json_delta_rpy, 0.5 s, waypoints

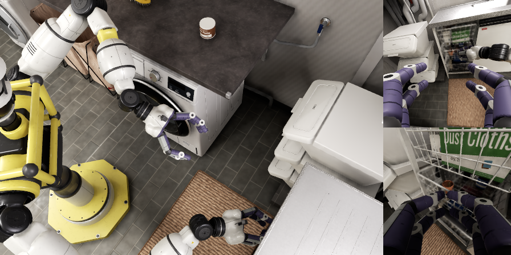R 1042 -514 144, 88 -10 -46, -11 -99 0, 5, tips 29 -19 235, 29 12 232, -29 19 234, -29 -18 234. L 789 -137 416, 69 -53 -50, -68 -71 -19, 119, tips 29 73 234, 29 -72 235, -29 -72 235, -29 73 235. Camera 768 -734 1644, 2 48 -88, 98 -19 -8

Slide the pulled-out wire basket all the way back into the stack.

{"right": {"position": {"x": -6.4, "y": 4.7, "z": -2.6}, "rotation": {"roll": 0.1, "pitch": 0.5, "yaw": -0.2}, "grip": 0.13, "thumb": {"thumb_x": 0.0, "thumb_y": -0.2, "thumb_z": 0.1}, "index": {"index_x": 0.0, "index_y": 21.3, "index_z": 7.4}, "middle": {"middle_x": 0.0, "middle_y": -0.4, "middle_z": 0.1}, "ring": {"ring_x": 0.0, "ring_y": -0.4, "ring_z": 0.1}}, "left": {"position": {"x": 0.1, "y": -0.4, "z": -0.1}, "thumb": {"thumb_x": 0.0, "thumb_y": 0.2, "thumb_z": -0.2}, "index": {"index_x": 0.0, "index_y": -0.4, "index_z": 0.0}, "middle": {"middle_x": 0.0, "middle_y": -0.4, "middle_z": 0.0}, "ring": {"ring_x": 0.0, "ring_y": -0.1, "ring_z": 0.3}}}
